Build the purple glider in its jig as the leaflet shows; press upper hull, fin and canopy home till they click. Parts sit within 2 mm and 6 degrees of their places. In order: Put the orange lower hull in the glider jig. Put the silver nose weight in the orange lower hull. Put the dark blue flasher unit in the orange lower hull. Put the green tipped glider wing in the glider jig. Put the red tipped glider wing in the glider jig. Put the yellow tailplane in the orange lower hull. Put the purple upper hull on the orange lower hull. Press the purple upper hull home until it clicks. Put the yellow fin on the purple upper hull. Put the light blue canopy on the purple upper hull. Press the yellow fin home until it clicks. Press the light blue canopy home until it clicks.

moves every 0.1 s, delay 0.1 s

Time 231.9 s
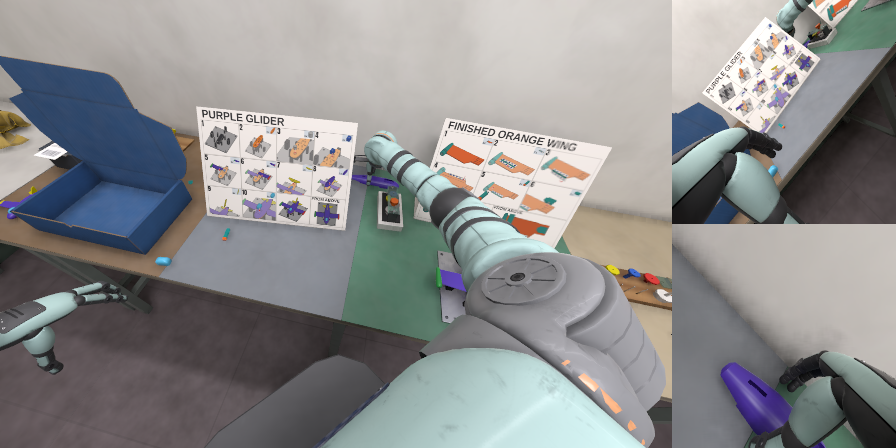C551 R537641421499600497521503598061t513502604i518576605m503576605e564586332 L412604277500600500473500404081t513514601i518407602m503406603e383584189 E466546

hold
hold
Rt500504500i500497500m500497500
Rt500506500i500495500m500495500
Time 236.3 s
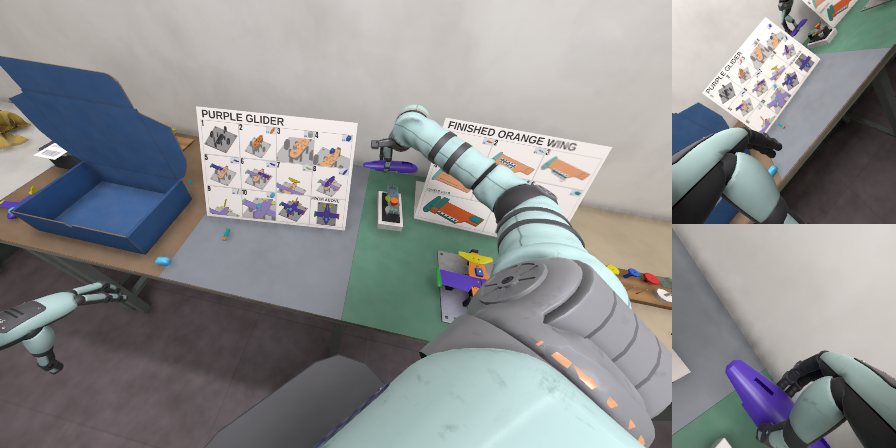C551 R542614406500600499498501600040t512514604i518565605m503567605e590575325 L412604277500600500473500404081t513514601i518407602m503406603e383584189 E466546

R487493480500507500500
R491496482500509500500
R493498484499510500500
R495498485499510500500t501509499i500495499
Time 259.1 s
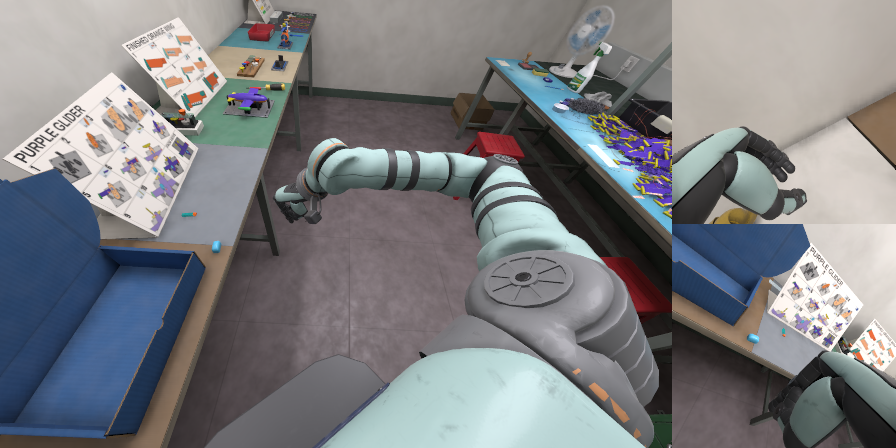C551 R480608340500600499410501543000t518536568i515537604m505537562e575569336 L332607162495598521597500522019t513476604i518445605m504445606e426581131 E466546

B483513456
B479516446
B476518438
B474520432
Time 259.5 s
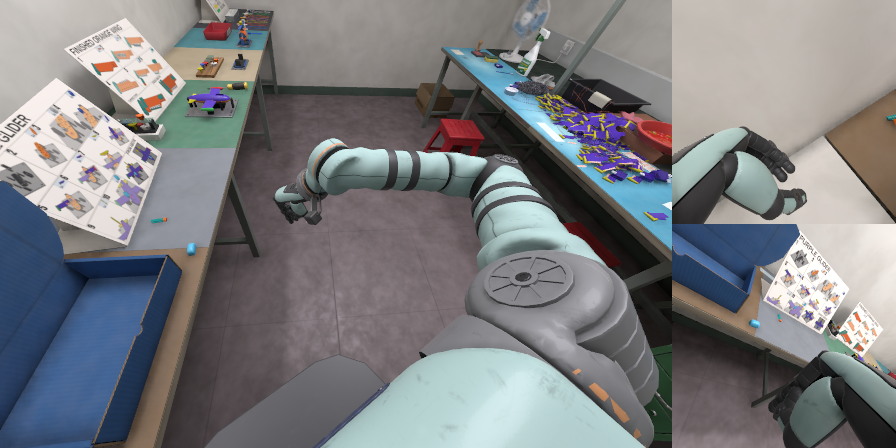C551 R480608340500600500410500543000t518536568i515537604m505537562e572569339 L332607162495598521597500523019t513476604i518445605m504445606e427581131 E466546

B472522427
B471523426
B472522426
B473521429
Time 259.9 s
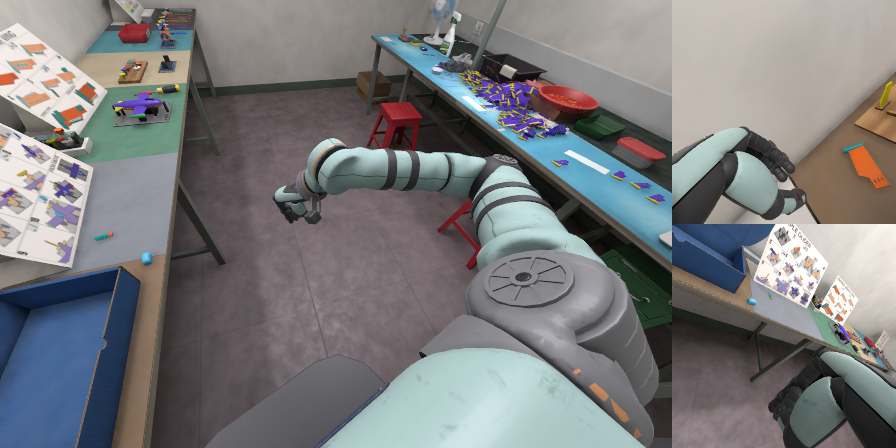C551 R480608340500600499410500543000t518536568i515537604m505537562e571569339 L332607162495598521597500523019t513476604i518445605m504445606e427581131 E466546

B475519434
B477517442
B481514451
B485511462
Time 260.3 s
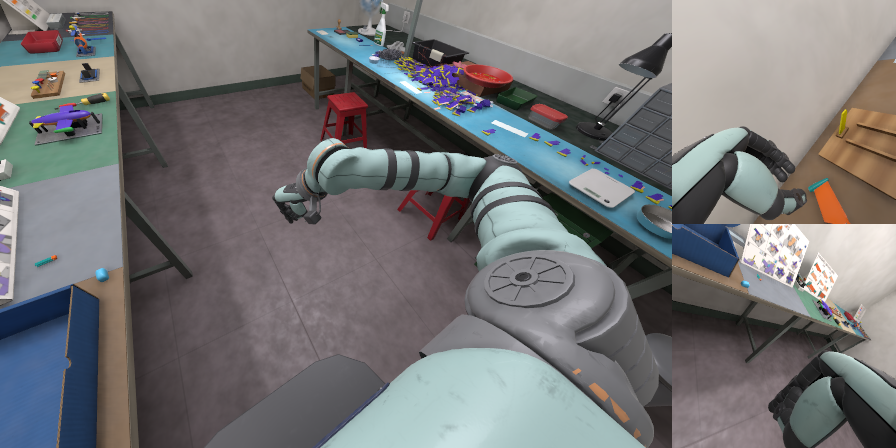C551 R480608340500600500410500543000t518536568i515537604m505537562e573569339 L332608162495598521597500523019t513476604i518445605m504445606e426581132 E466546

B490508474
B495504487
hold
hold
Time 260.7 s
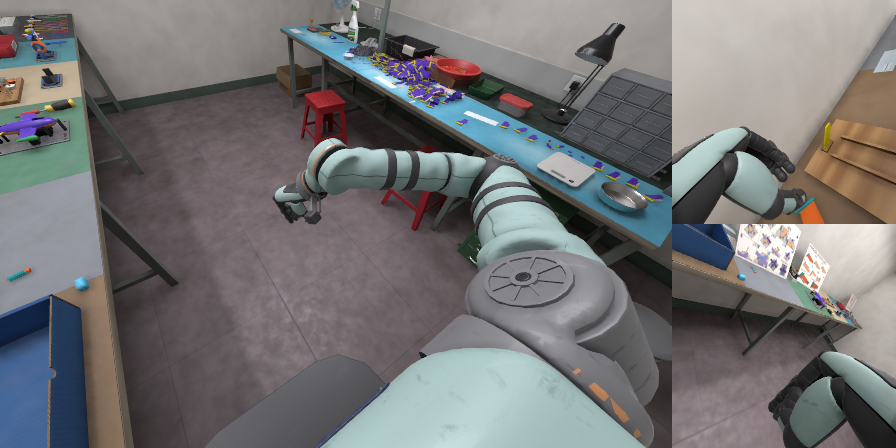C551 R480608341500600500410500543000t518536568i515537604m505537562e575569337 L332608162495598521597500523019t513476604i518445605m504445606e425581133 E466546

hold
hold
hold
hold
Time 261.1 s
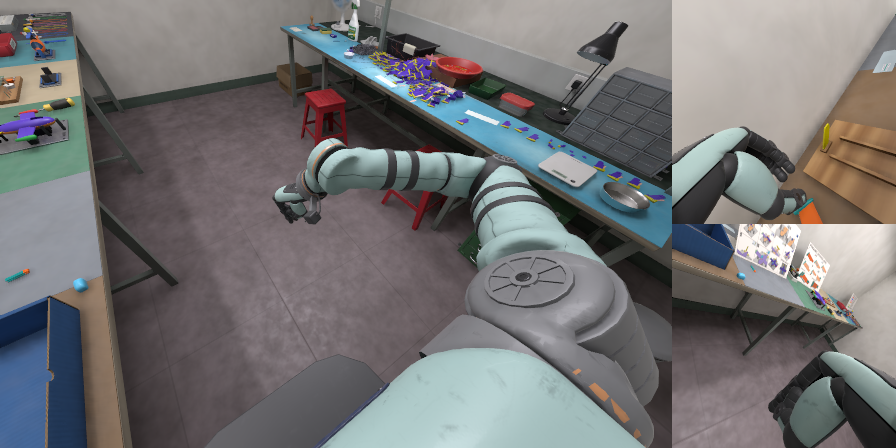C551 R480608340500600499410501543000t518536568i515537604m505537562e575569335 L332607162495598521597500523019t513476604i518445605m504445606e425581131 E466546

hold
hold
R501499500
hold
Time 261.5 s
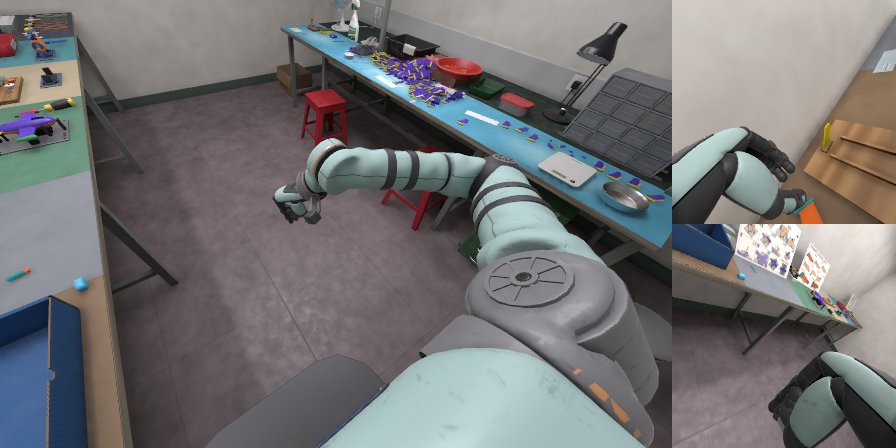C551 R480608340500600500410501543000t518536568i515537604m505537562e575569336 L332608162495598521597500523019t513476604i518445605m504445606e425581132 E466546

E507500
E525500
E552500
E581500
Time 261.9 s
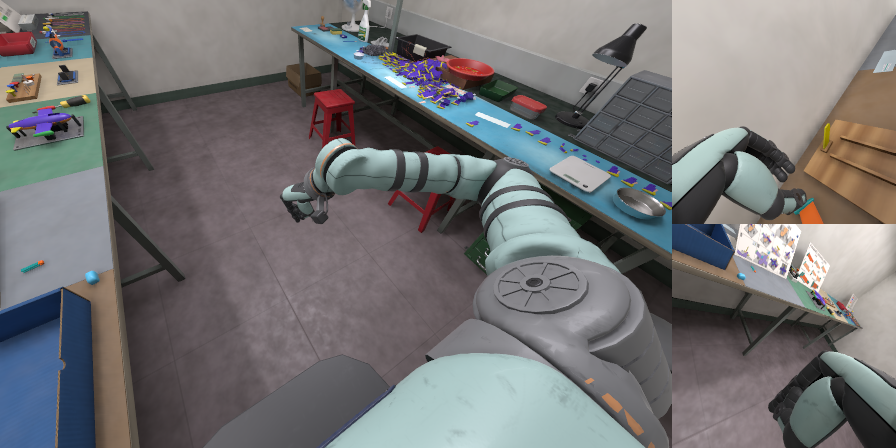C551 R486608341500600500412501548000t518536568i515537604m505537562e581569331 L329607172496598522599500517019t513476604i518445605m504445606e419581136 E470546

E609499
E633499
E650499
E661499
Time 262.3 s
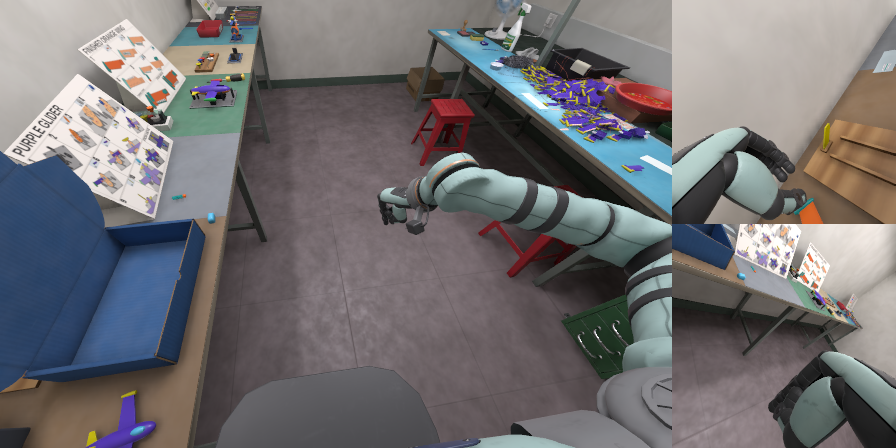C552 R539608336500600499444501583000t518536568i515537604m505537562e618569283 L321607258507598521595500469019t513476604i518445605m504445606e385581185 E497546

E664499
E659499
E648500
E629500
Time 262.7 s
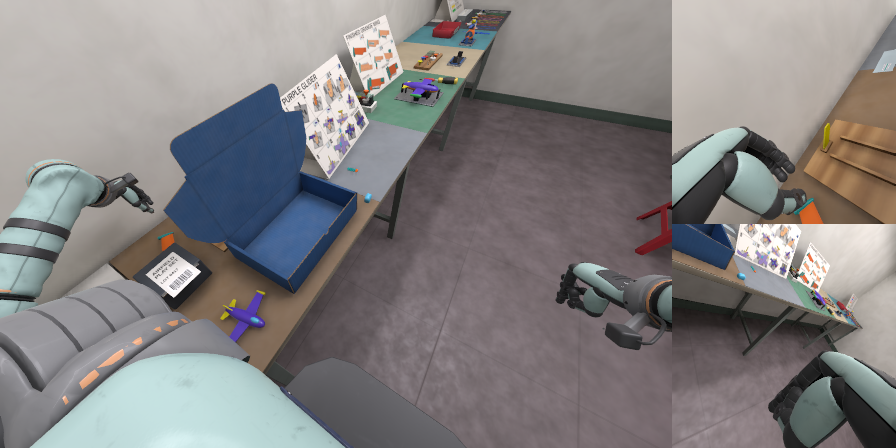C550 R598608286500600499512501599000t518536568i515537604m505537562e624569195 L381608368519598511553500415019t513476604i518445605m504445606e383582271 E538546

E605500
E576499
E544500
hold
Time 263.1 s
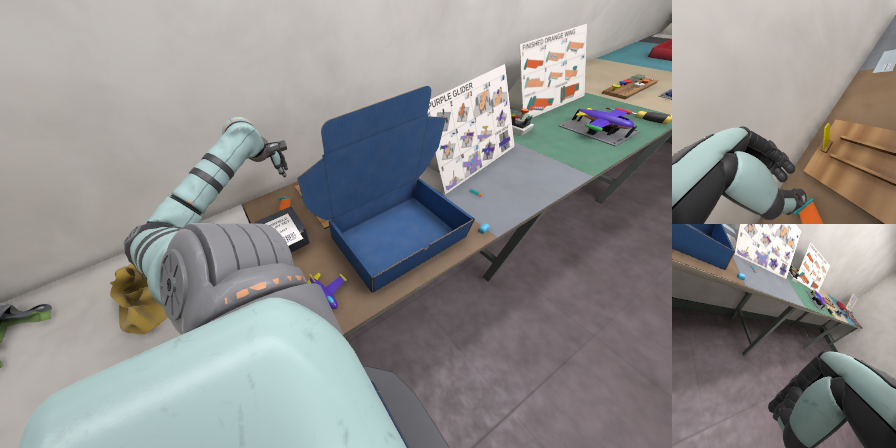C548 R612609239500600500553501585000t518536568i515537604m505537562e596570145 L453609407522598502511500401019t513476604i518445605m504445606e411582318 E563546

hold
hold
hold
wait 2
L506502508500496500500
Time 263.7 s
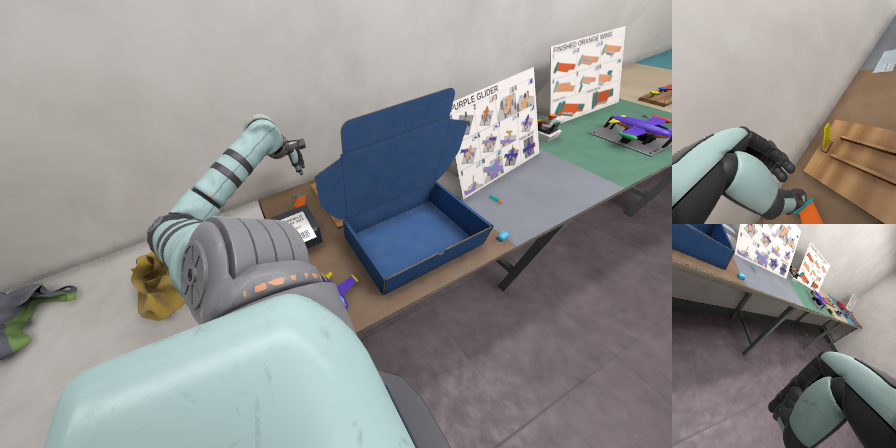C548 R612609234499600500557501582000t518536568i515537604m505537562e592570141 L460609409522598501506500400019t513476604i518445605m504445606e415582322 E566546

L514507519500492501500
L521510529500488502500
L526513536500485502500
L528514539500484501500
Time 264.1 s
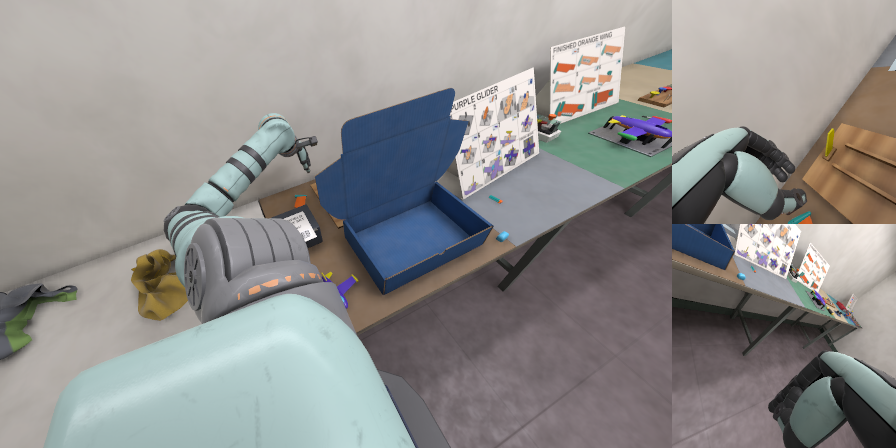C548 R612609234500600500557500582000t518536568i515537604m505537562e592570141 L466612417520598503517499402019t513476604i518445605m504445606e422583330 E566546

L528514538501484501500
L525517533501486502500
L520520527501488502500
L512520516501493501500
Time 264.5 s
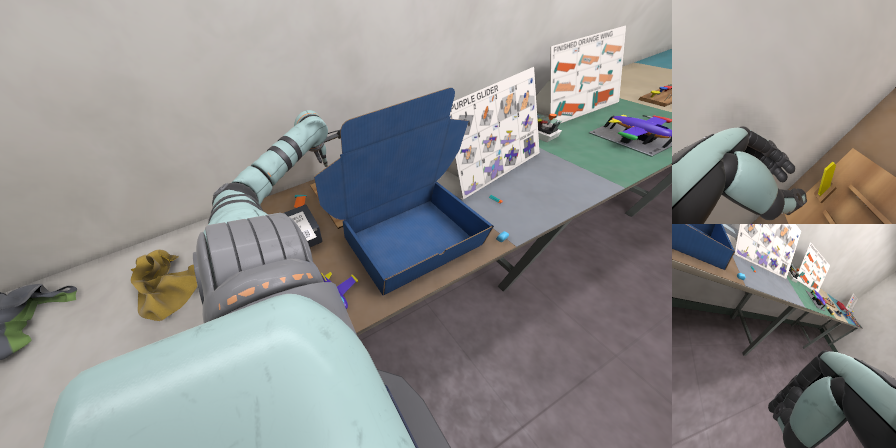C548 R612609234500600500557501582000t518536568i515537604m505537562e592570141 L477620433517598506539499408019t513476604i518445605m504445606e440583344 E566546

L505518505501497500500
L501510500
L500502499
hold
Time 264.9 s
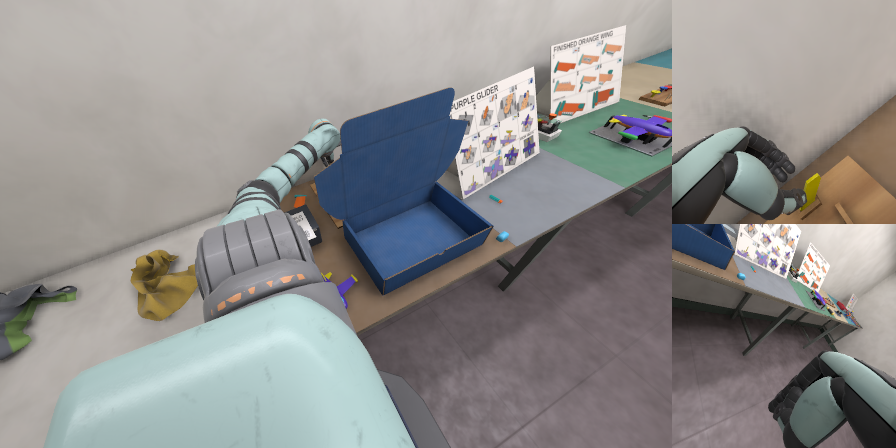C548 R612609234500600500557501582000t518536568i515537604m505537562e592570140 L480628438516598508546500411019t513476604i518445605m504445606e448586347 E566546

hold
hold
hold
L499497498
hold
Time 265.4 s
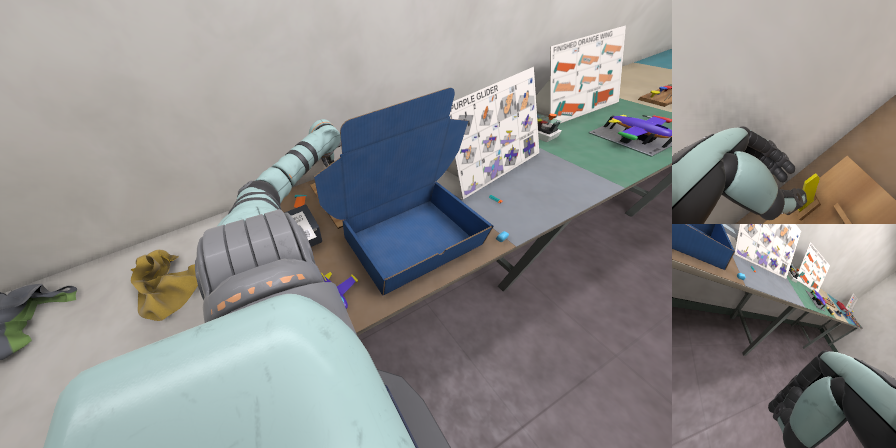C548 R612609234499600500557501582000t518536568i515537604m505537562e592570141 L481628438516598508546500411019t513476604i518445605m504445606e448586347 E566546

L499497499
hold
hold
hold
L499505498
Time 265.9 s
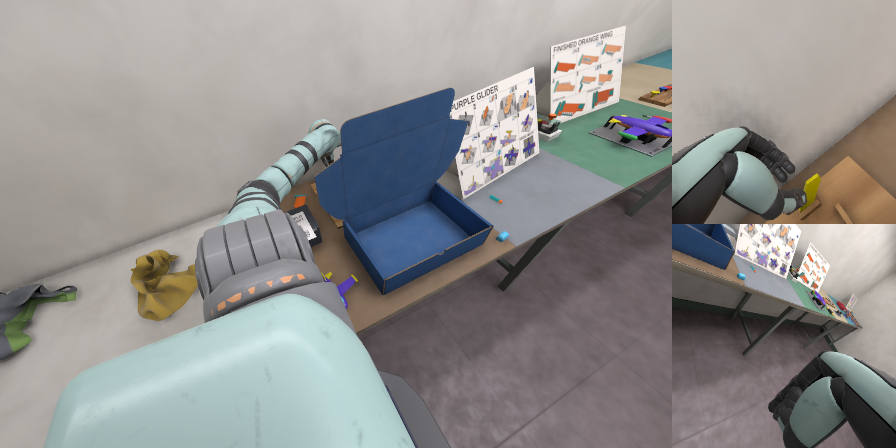C548 R612609234499600500557501582000t518536568i515537604m505537562e592570141 L480628438516598508546500411019t513476604i518445605m504445606e448586347 E566546

L499513498
L499516499501500499500
L500515499
L500512499
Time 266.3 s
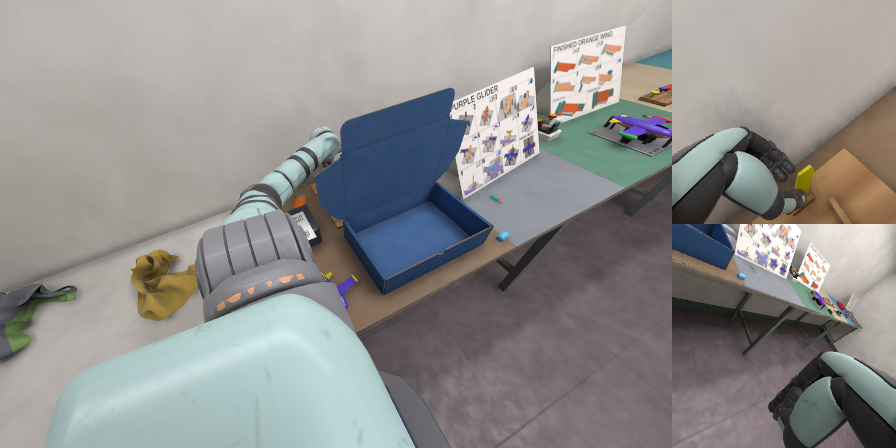C548 R612609234499600500557501582000t518536568i515537604m505537562e592570141 L480634438516598509546500411019t513476604i518445605m504445606e449588346 E566546

L499510498
L499505498
hold
hold
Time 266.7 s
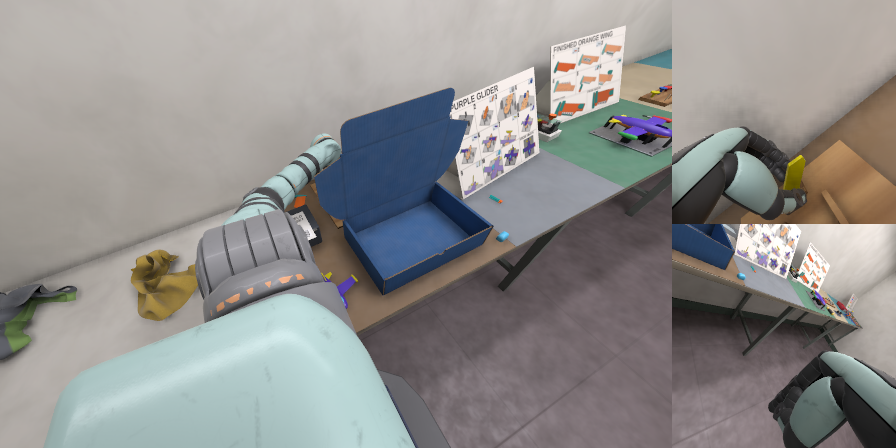C548 R612609234500600500557501582000t518536568i515537604m505537562e592570141 L480638438516598509546501411019t513476604i518445605m504445606e450589346 E566546

Lt500498500i500503500m500504499
L500498499t500496500i500505500m500506499
Li500505500
Lt500496500i500506500m500505500
Lt500496500i500506500m500504500
Li500506500m500504500
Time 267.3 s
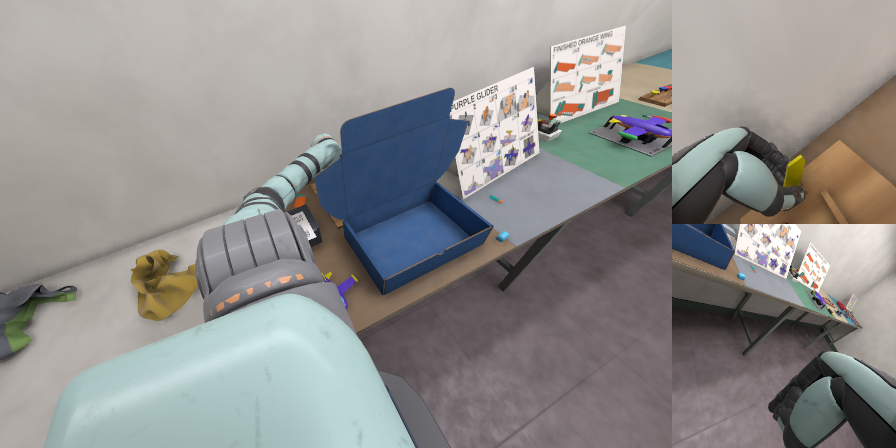C548 R612609234499600500557501582000t518536568i515537604m505537562e592570141 L480638438516598509546501411010t513473604i518450606m504451605e450589346 E566546

Lt500496500i500506500m500505500
Lt499496500m500505500
L499496499t499498500i500504499
L499488499t501484493i499512494m500504497
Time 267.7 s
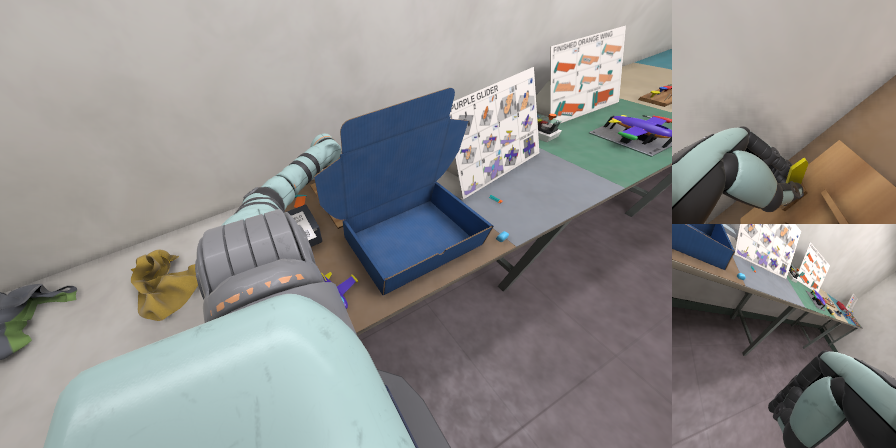C548 R612609234500600500557501582000t518536568i515537604m505537562e592570141 L480638438516598509546501411002t513470605i518456606m504455606e450589346 E566546

L499480498t505468482i498522487m501509493
L499474497t507459470i497528481m501513490
L498471495500501500500t507461472
L493469485500503500500t507462473m500515492
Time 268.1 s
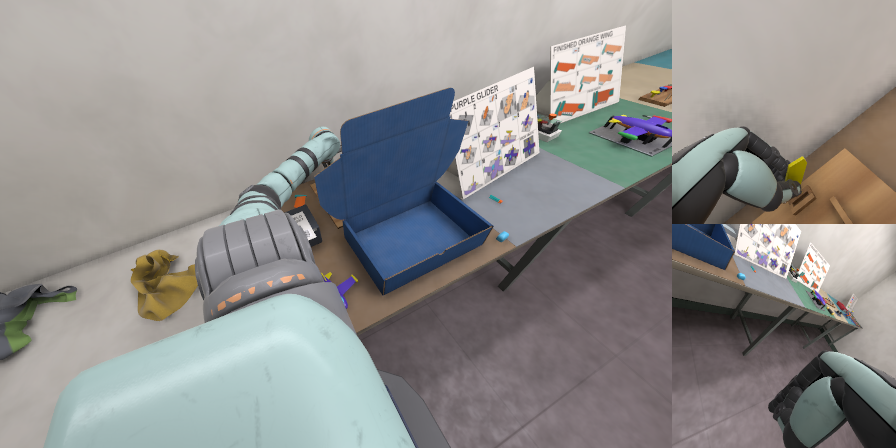C548 R612609234499600500557501582000t518536568i515537604m505537562e592570141 L480631437516598509546501411000t513467603i518458605m505456604e448587346 E566546

L486469474500506500500i497529481
L481469465500508500500m501515491
L479469460500508500500
L480470460499508500500
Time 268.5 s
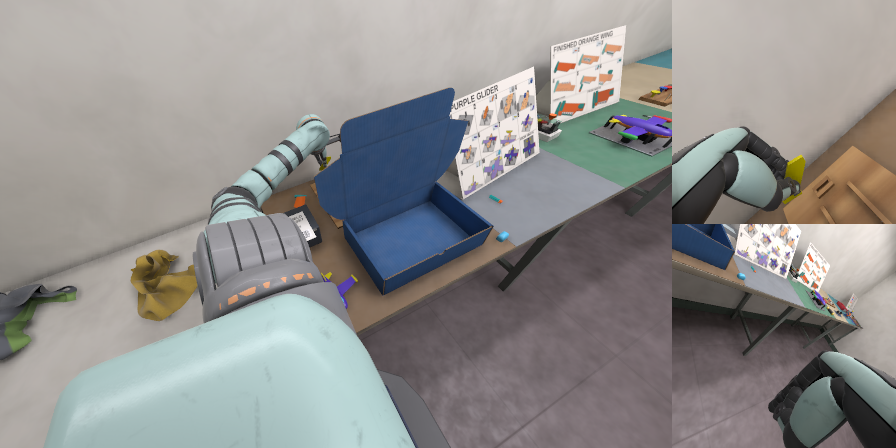C548 R612609234499600500557501582000t518536568i515537604m505537562e592570140 L475618428517598508538501408000t512466603i518457605m503456605e434584340 E566546

L481472463499508500500
L485477470499506500500
L489484479499504500500
L493492488499503500500
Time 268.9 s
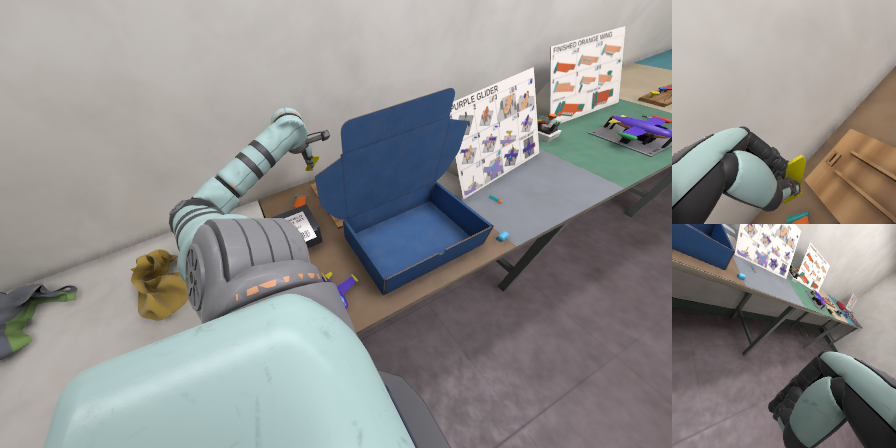C548 R612609234499600500557501582000t518536568i515537604m505537562e592570141 L468607413518598507528501404000t512466603i518457605m504456605e421581330 E566546

hold
L499498499500500500500
hold
hold
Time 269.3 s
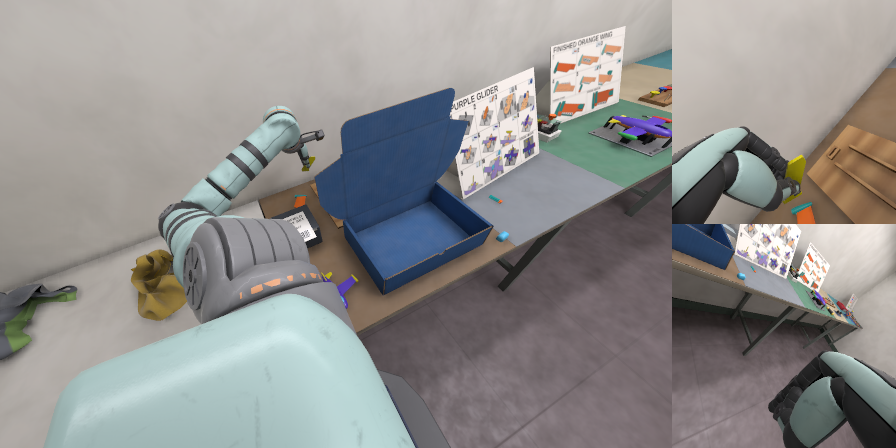C548 R612609234499600500557501582000t518536568i515537604m505537562e592570141 L466605410518598505526501403000t512466603i518457605m504456605e419581328 E566546

B501499504
B504496512
B507493520
B510490528
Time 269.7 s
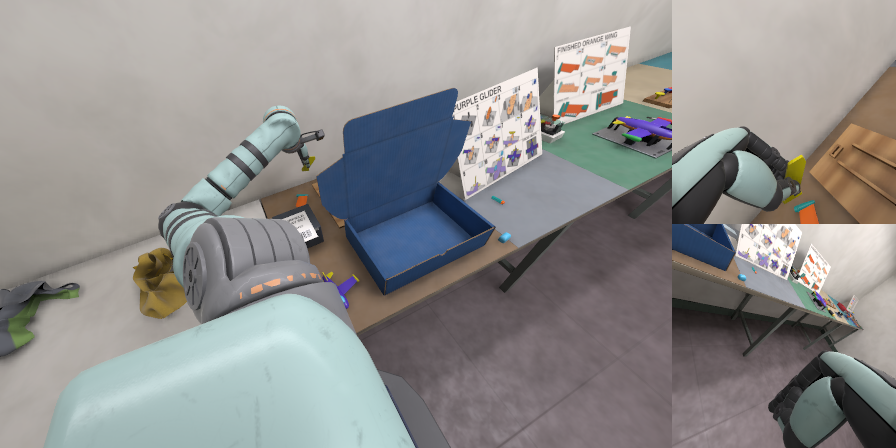C548 R612609234500600500557500582000t518536568i515537604m505537562e593570141 L466606410518598505526501403000t512466603i518457605m504456605e419581328 E566546

B512488536
B515485543
B517483550
B520481556
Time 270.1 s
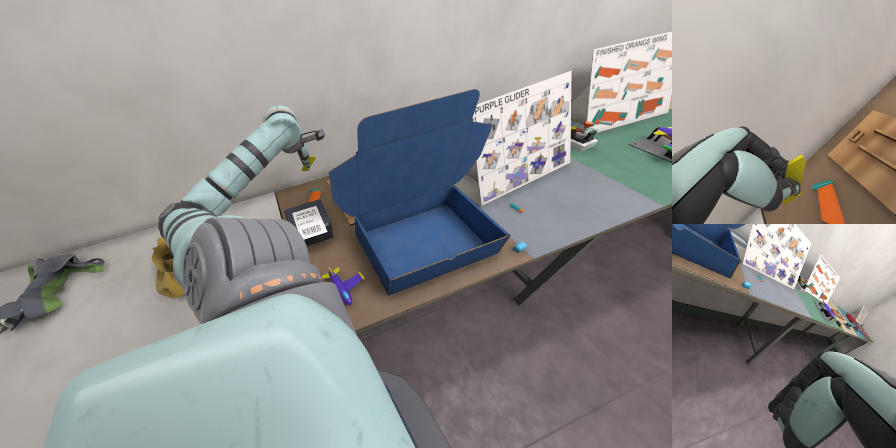C548 R612609234500600500557501582000t518536568i515537604m505537562e592570141 L466605410518598506526501403000t512466603i518457605m504456605e419581328 E566546

B522480562
B524478567
B525477572
B527475576
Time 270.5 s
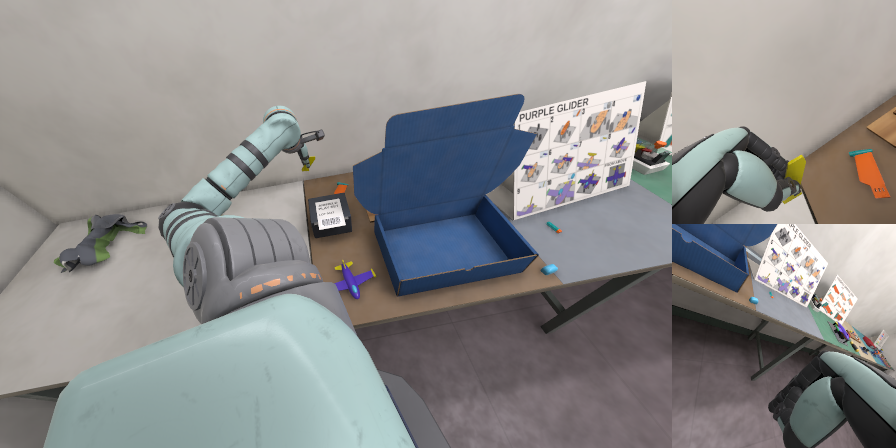C548 R612609234500600500557501582000t518536568i515537604m505537562e593570141 L466605410518598505526501403000t512466603i518457605m504456605e419581328 E566546

B528474578
B528474580
L501498499t508463474m501516490 B529474581
B529474581
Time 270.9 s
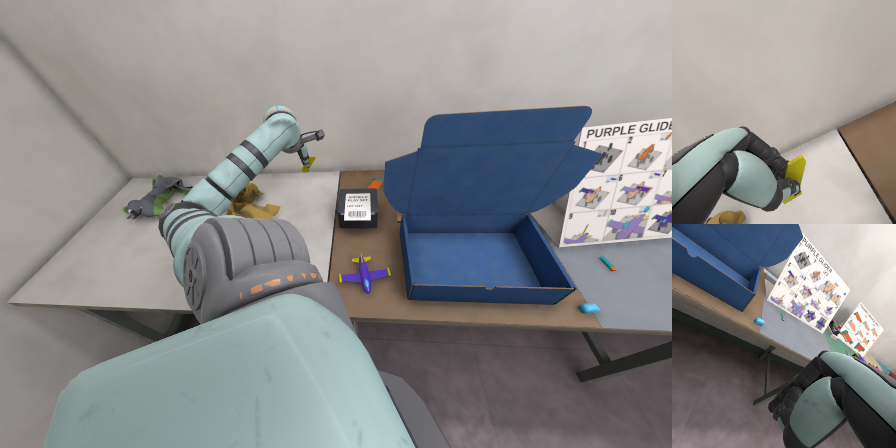C548 R612609234499600500557501582000t518536568i515537604m505537562e592570141 L466605410518598506526501403000t512466603i518457605m504456605e419581328 E566546

B529474581
B528475579
B528475577
B526476574
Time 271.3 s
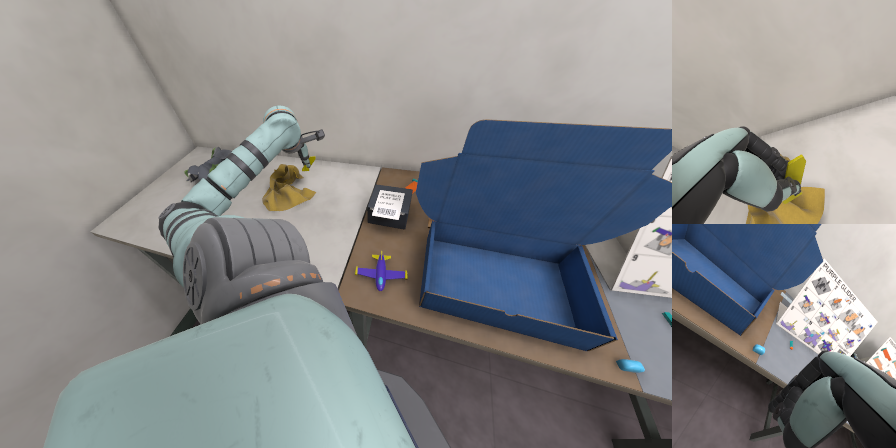C548 R612609234499600500557501582000t518536568i515537604m505537562e592570141 L466605410518598506526501403000t513466603i518457605m504456605e419581328 E566546

B524477570
B523478566
B521480560
B519483554
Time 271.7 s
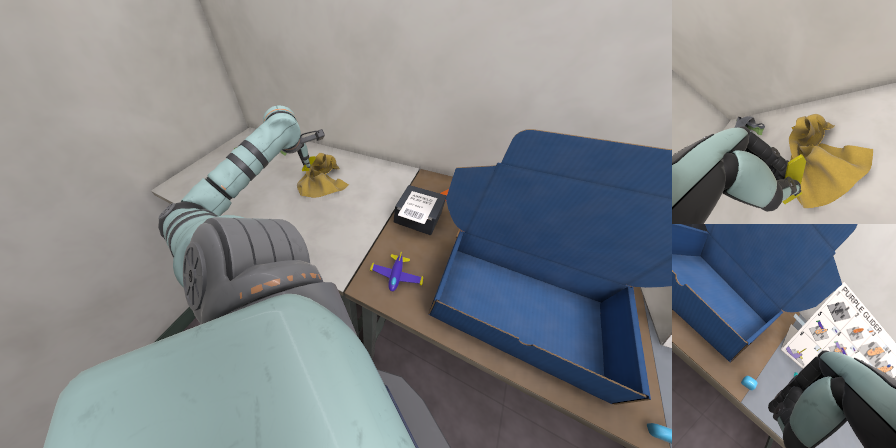C548 R612609234499600500557501582000t518536568i515537604m505537562e592570141 L466605410518598506526501403000t513466603i518457605m504456605e419581328 E566546

B517485547
B514486540
B511489532
B508492525
